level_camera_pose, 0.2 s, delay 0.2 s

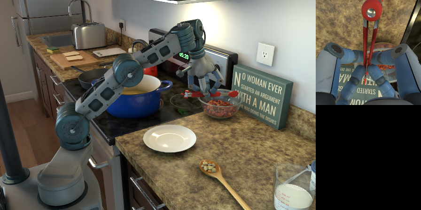R 191 454 1091, 29 95 9, 20 -15 97, 12, tips 0 -20 153, 15 0 151, 0 11 145, -21 0 152. Camera 603, -1 42 91, 100 1 0
R548613523529595509520485597012t500500500i500500500m500500500r500500500

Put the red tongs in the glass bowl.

R543619535523597506522489597000t502516491i480490486m506497498r502490499
